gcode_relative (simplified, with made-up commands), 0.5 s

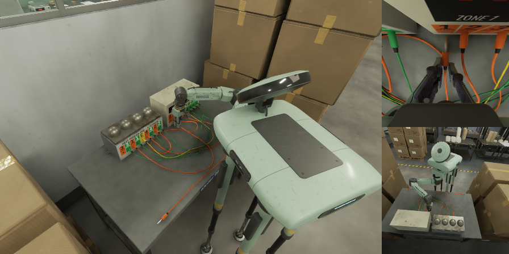R 651 188 62, 9 5 -99, 49 -87 0, 13. Base. Camera -331 499 952, 69 -28 -67, -36 -93 3

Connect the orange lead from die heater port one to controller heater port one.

G91 G1 X18.0 Y9.1 Z-1.1 A0.5 B-1.0 C1.0 S0.2
